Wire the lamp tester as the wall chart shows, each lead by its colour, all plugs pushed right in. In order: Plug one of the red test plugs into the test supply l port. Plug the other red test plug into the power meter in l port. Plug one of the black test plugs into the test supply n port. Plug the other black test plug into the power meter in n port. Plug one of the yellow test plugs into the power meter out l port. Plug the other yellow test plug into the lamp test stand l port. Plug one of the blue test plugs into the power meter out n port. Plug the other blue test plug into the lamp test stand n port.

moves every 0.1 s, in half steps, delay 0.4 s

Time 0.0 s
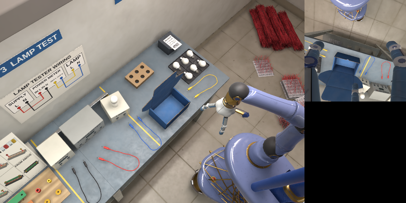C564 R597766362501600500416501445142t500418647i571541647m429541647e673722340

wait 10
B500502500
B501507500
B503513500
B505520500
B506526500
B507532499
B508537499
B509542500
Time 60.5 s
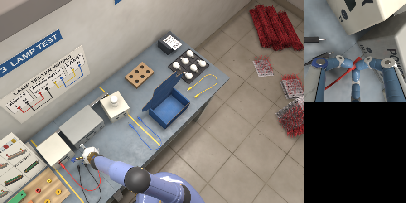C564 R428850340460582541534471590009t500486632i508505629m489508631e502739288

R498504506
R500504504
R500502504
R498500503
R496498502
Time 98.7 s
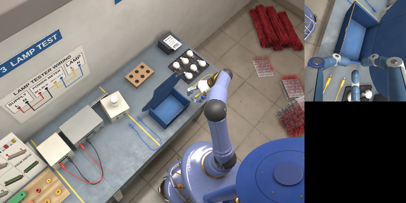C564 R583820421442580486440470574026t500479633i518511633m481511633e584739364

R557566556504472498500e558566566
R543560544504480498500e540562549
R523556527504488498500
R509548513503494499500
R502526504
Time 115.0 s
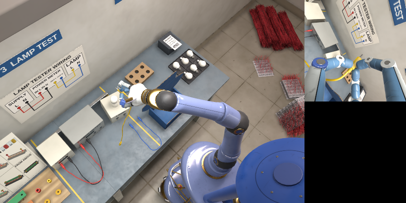C564 R480733373433560544522460589010t500486632i509506631m488507632e597726342

R512556470497502498500
R525564461498502496500t500506496i500499500
R531574451498504496500t500507495i499499499
R534580443498506496500
R532582442496506495500
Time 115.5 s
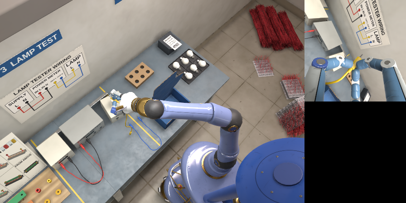C564 R475748369435561544523460589009t500486632i509506631m488507631e597725340

R528580442496504495500
R521582445496504495500
R516584446496506495500e485502519
R506586454494506494500e465508547
R495588463496506495500t500505497i501501502m504494496e446516558
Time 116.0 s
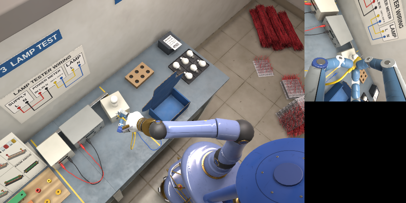C564 R483770355438564546526462589009t500486632i509506631m488508631e603722326

R483592470496506495500
R474594478496504495500i501501501
R463592488496504495500
R456590498495506497500t500505496i500499499m505494495
R451590506497504498500t500506496i498499499m506493495
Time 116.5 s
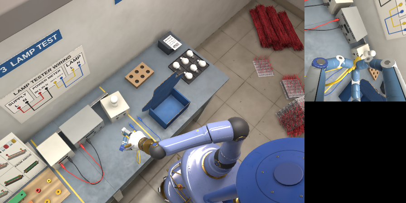C564 R485797342444568547530463588010t500486632i509506631m488507632e592726337

R446586513497504498500i498498499m506493494e418560531
R445582522497504498500e425564528
R444578528497504498500e436562523
R446568532i498499499e446558518
R450560534498502499500e454554516
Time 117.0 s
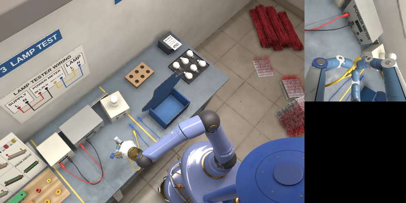C564 R474820341449572547532465588009t500486632i509506631m489508631e568740346

R458548532497502501500e465548513
R466538528497502501500
R470530524
R472528522500500500500
R475524520
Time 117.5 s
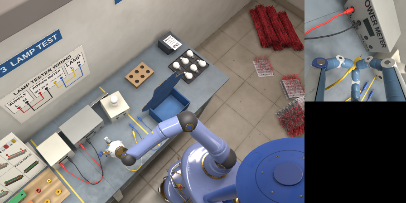C564 R458841349453574548535466587009t500486632i509506631m489508631e552756351

R482518517499500502500i500500501
R492510509t500505496m505493495
R498502503t500504497i501501501m504494496
hold
Rt500505497
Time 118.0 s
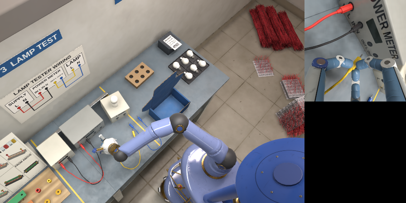C564 R452849354454575548535466587009t500486632i509506631m489508631e547764352

hold
hold
R505498496510502492500
R507498493520504487500
R506498490523504486500
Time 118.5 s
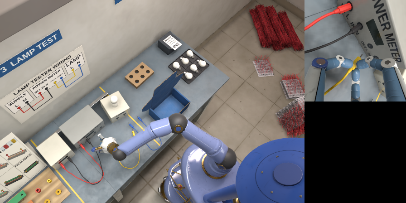C564 R451850355453575547535467587010t500486632i509506631m489508631e547764352

R505500492521504485500
R504500493514504490500
hold
hold
hold
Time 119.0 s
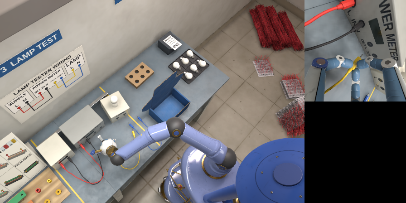C564 R452849353461571558534452581010t500486632i509506632m489508632e543767345

R482500517
R465502532500498500500
R463504531
R472500522t500505496i499499499m505493495
R483498515t500506496i498499499m506493495
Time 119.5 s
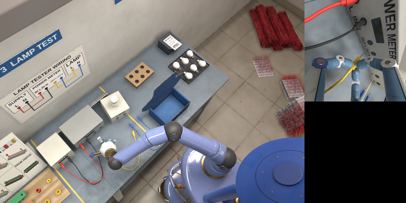C564 R452849353464570562533448578010t500486632i509506632m489508631e541769344

R491502511t500505497i500499500m504494496
R496502509
R498502506
R501502506
R500500504
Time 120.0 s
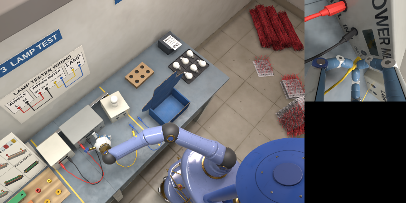C564 R445850360464570561533448579010t500486632i509506631m489508632e539774344

R497498505
R495500504
Rt500503498i499499498m502496498
Rt500504498m503496498
Ri498499498m504495497
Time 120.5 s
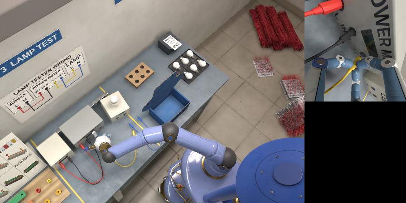C564 R444850362464570562533448579010t500486632i509506631m488508632e539775345

Rt500505497i498499498m505495496
R499498502t500507495i496497497m508493493
R497498505t500511492i491495493m514490488
R494498506t500513490i489494491m517488484
R493500507i491495494
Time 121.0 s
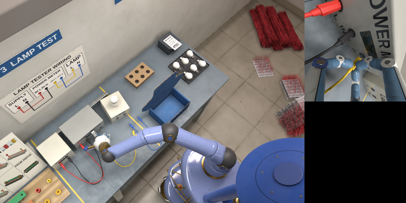C564 R444851362464570561533448579009t500486632i508505629m488507632e539775344

R493500507500500500500t500514489i495497498
R497498505i501500504m517487483
Rt500514491i498498501m518489486
hold
hold
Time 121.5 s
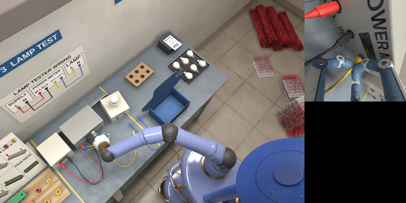C564 R443851363464570561533448579002t500487631i499500621m489508631e538776344

Rt500513491i499499501m516488486
R498500503t500509493i503501504m512490489
R499500502502498504500t500501498i511506509m503495496e502500508
R503500499506496506500t500494501i518510511m496500500
R505502496509494508500t500493501i519510511m494501500
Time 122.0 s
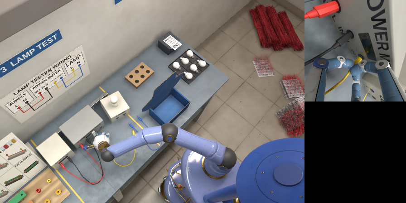C564 R443850362464570561532448579003t500488632i498499621m490509632e538776344

R508504491511492512500t500494500i514508507m494502500
R510504488513490513500t500498500i505503502
R509502489512492510500m499500500
R506502494507496507500
hold
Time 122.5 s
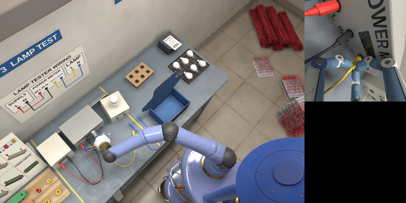C564 R443851362458565563532446577018t500482633i514508632m486509632e540773345

hold
hold
R502502501t500503500i497498500m502499500
R503504502t500505500i495497500m504498500
R502504501t500505500
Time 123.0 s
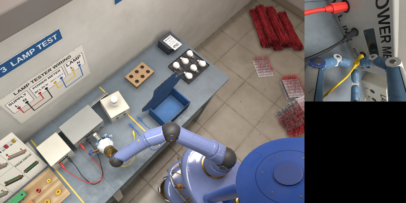C564 R445851360451557565533443575022t500481633i517510633m484509632e540771344

Rt500505500i495497500m504498500
Rt500504500i500500499m504498501
Rt500504500i500500499m504498500
R499500502t500505500m504497500
R499496502t500500499m501499500
R498494503t500506495i490494494m510494493
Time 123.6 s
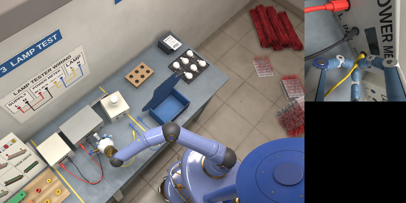C564 R445852360451557565533443575011t500488633i513507634m488507632e540772344

R496494507t500513490i482489486m518489484
R493496507t500516488i479488482m521488480
R490498512t500518486i478488480m523487477
R486500517t500516488i485491488m521488481
R485498519i485491488m521487480
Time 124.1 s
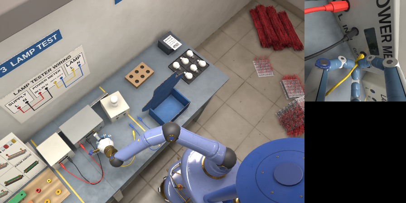C564 R445851361451557565533443575006t500490632i511507632m491505633e540771344

Rt500517487i485491487m522487479
Ri485491487
R495498508t500510491i491494493m516491486
R500500504t500498498i503501501m502499496
R501500503t500489502i511506505m492505501
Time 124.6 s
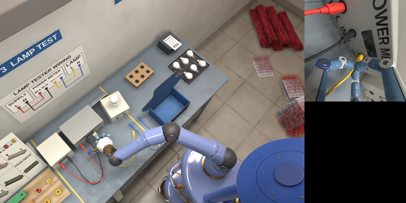C564 R444851361451558565532443575001t500491632i506504627m491505632e540772344

R504500498t500488502i513508506m490506501
R510498492t500489502i511507505m490506502
R511496490t500496500i505503502m495503501
R506496494t500500499m499501500
hold
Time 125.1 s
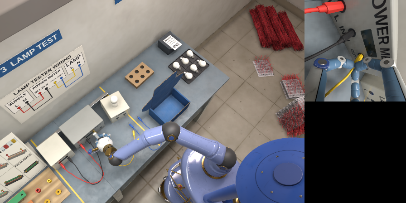C564 R444851362451557565533443575012t500485632i511506630m488507631e540772344

Rt500501500
hold
R504498498
R514486490498502499500
R528472482497504498500
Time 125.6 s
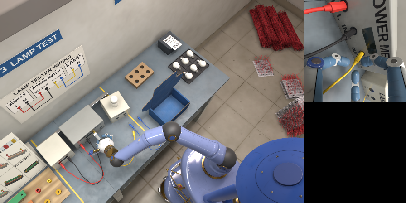C564 R445850360451557565533443575027t500479633i518511633m481511633e541770344

R553468484491512496500
R574472488485522498500
R584478492481528497500e534456517
R587484498478532498500e537458517
R583492501479530496500e539436458
R568494498482524498500e537426405
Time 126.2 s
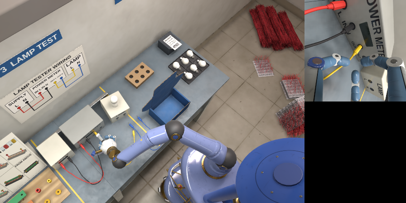C564 R457844357457562565539447576027t500479633i518510633m482511632e546761344

R553488498486522500500e533442415
R549488505486520500500e531462448
R549494505486518500500e529470469
R556496502486520500500e531470470
R571496505485522502500e539468468
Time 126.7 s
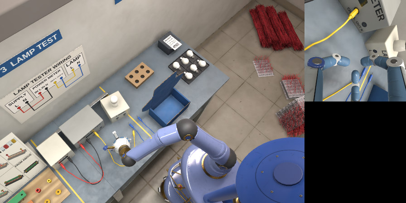C564 R476842356472573562555459573027t500479633i518511633m482511632e557745332

R570502509487520501500e537472472
R554512516493512500500e521484475
R531514515496506500500e507494481
R513506506
hold
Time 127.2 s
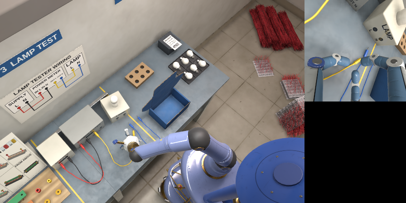C564 R495841358482581556569470566027t500479633i518511633m482511632e567736324

R500500500
hold
R497510508500506500500t500499500e488508492
R494526520500516500500e469524482
R492540528500522500500e453536477
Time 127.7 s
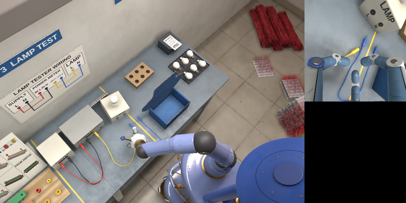C564 R499843360483582555571471564027t500479633i518511633m482511632e568735321

R491544532500528500500e446544480
R491542532500528500500e450546485
R493540526502520501500e457542489
R495534518502512501500e469532492
R498526511e480522494
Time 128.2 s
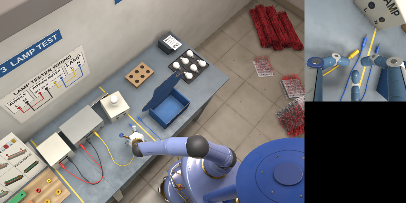C564 R497851366493582557581471552027t500478633i518511633m482511632e558742317

R498516506
R501510503500500500500m499499500
hold
hold
Rt500505501i495497500m503496501
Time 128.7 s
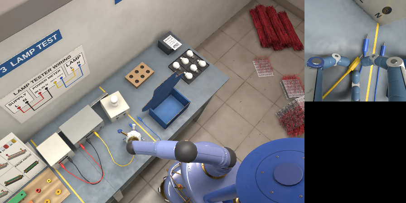C564 R496859370499582557586472542027t500479632i518511633m482512632e551750315

Rt500510501i490495500m508493501
Rt500503500i497499499m503496500e493508488
Rt500503498i496498497m503496497
Rt500503498i495497496m504496496
Rt500504499
Rt500504499i495497498m504496498
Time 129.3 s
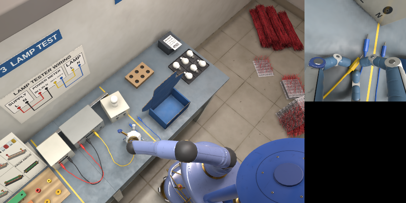C564 R496859370499582557586472542015t500485633i513507633m486510633e551750315

R502506504t500504498m504496497
Rt500505497i496498498m505495496e495508490
hold
R502502504
R502494504
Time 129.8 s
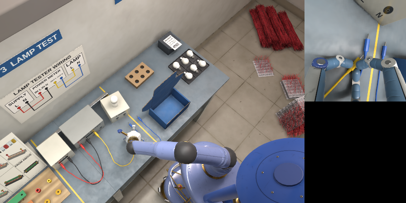C564 R496859370499582557586472542009t500486632i509505629m489508631e551750314

R502482501i499499500e506494490
R501472498t500503498i502501502m503496498e511492483
R501466498e514488483
R500462500e515488484
R499468497i500500501e511490486
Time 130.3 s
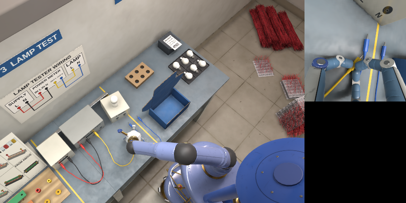C564 R496858371499582557586471542008t500486632i506504628m489509631e552750312

R499484497
hold
hold
hold
R481500507502492497500
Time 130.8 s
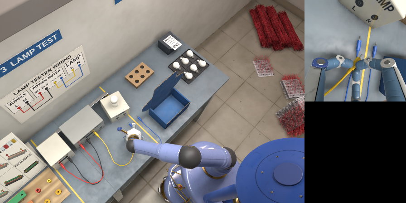C564 R496850370499582557586471543009t500486632i508505630m489509631e555747309

R463500514505482492500
R464500512510470488500
R473500509514460485500
R476500508517454485500t500504497i498499499m504495496
R474502507519454486500t500505497i498498498m504494496
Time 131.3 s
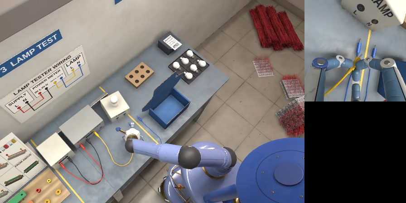C564 R492850372498581559582467547009t500486632i508505630m489508631e553749310

R470500509513468491500m505494495
R466498512508482495500
R477500509t500503498i501501501m503495497
R493500503i501501502
hold
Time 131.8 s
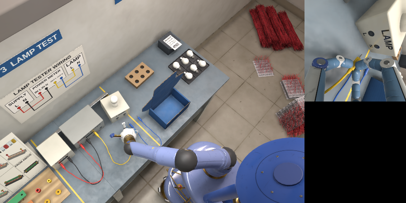C564 R483850375484573567554450568008t500486632i507504629m489508631e551752307

hold
R486500517499498502500
R476498534499494502500
R476500537500494500500
R481500526500496500500
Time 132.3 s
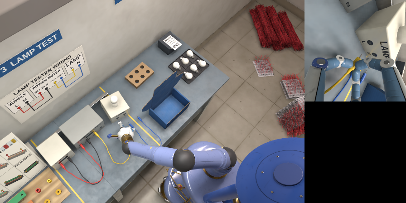C564 R481850375483572567552449568008t500486632i508504630m489508631e549754307

R486500517
R494500513
R499500509
R501502506
R501502506
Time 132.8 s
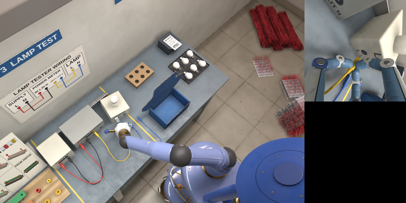C564 R475850383481572566550449570008t500486632i508504630m489508631e546756313

R501502506
R500500504
R497500505
hold
hold
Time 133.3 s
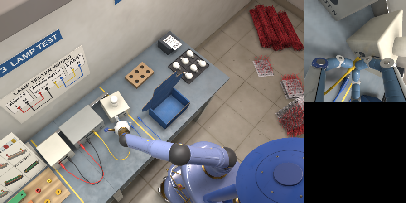C564 R475850385480572566550449570008t500486632i508504630m489508631e546757314

hold
R498498503t500506496i497498497m506494494
R494498506t500509494i493496494m510491491
R493498507t500511493i491495493m512490490
R495500508t500512492m514489488
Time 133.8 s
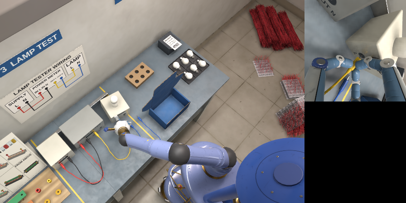C564 R474850385480572566550449570009t500486632i508504630m489508631e546757315

Rt500514490i494496497m516489486
Ri496497499
Ri497498501m515488485
Rm515487484
Rt500511492i498499501m512490489
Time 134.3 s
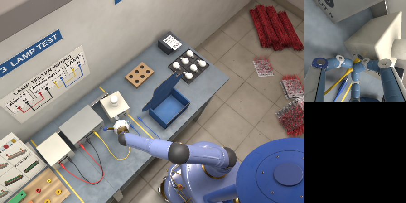C564 R473850387480572566550449570004t500486632i502501625m489508632e545757316

Rt500504497i499500500m505496496
Rt500499500i501500500m500501500
R499500502i501501500m499501500
Rt500498500i502501500m498501500
Rt500497500i503502500m497501500
Rt500496500i504502501m497502500
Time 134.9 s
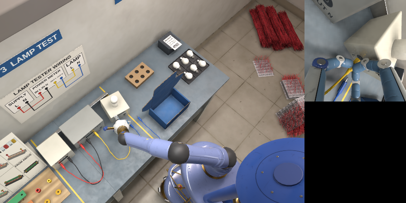C564 R473850387480572566550449570004t500486633i502501625m489508632e545758316

Ri504502501m498501500
Ri504502501
hold
Ri504502502
R500498500503498502500
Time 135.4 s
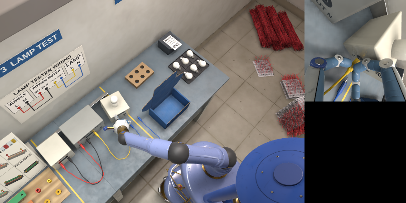C564 R473850387480572566550449570011t500482633i505503624m486510632e545758316

R502500497508494505500i504502503
R506502490515490507500
R510504485516488508500i504502503
R511506483517488511500i504503504
R510506485517490511500i505503504m499500500
R504500491510494506500i504502503
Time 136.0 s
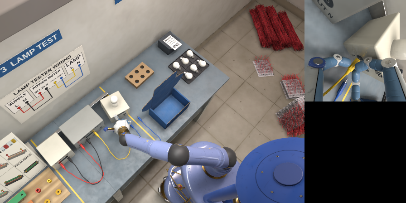C564 R473850386476569569549447570015t500481633i509505626m485510632e545759309

Ri503502502
R502502501i502501502
hold
hold
hold
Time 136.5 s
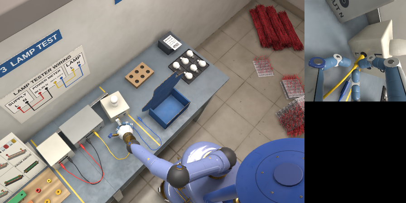C564 R475851383465558573547443567020t500481633i514508631m485510632e545767293

R502498501
hold
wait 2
R502502501t500505500i496498500m503497500e498512489
R503506502e497516486
Rt500505500i496497500m504497500e500508493
